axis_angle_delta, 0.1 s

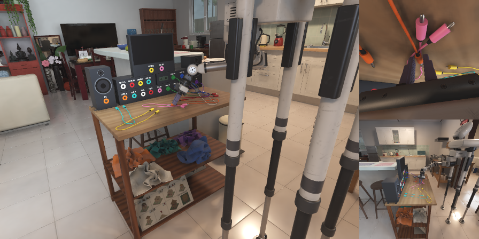R 685 38 824, 24 46 -85, -89 45 0, 18. Base. Camera -313 671 1209, 77 -51 -39, -57 -82 -5

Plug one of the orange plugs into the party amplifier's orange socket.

position: 0.1 0.4 -0.6; rotation: 0.09 -1.00 -0.03 0.5
base: 0.0 0.0 0.0
